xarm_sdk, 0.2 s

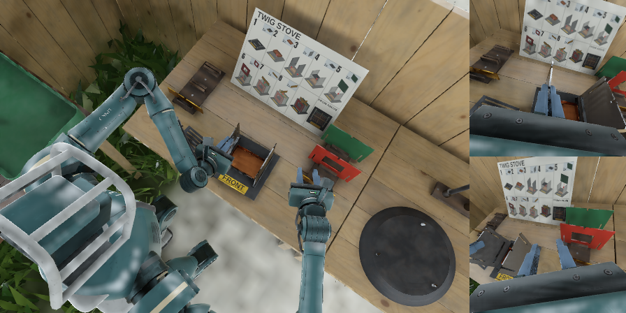R 552 -219 222, 63 53 -57, 65 -76 0, 34. L 467 28 156, 83 24 -51, 28 -96 -1, 3. Base. Camera 227 -252 1122, 22 22 -95, 73 -68 1
right.set_servo_cartesian([552.2, -219.4, 222.4, 179.6, -55.4, 40.9])
right.set_gripper_position(262)
left.set_servo_cartesian([467.0, 28.0, 156.4, -179.4, -59.3, 15.5])
left.set_gripper_position(22)
base.move(0.0, 0.0, 0.0)

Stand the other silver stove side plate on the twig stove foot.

right.set_servo_cartesian([551.7, -219.4, 223.7, 179.6, -55.4, 40.9])
left.set_servo_cartesian([464.2, 27.9, 154.4, -179.5, -59.5, 15.7])
left.set_gripper_position(4)
base.move(0.1, -0.1, 0.0)
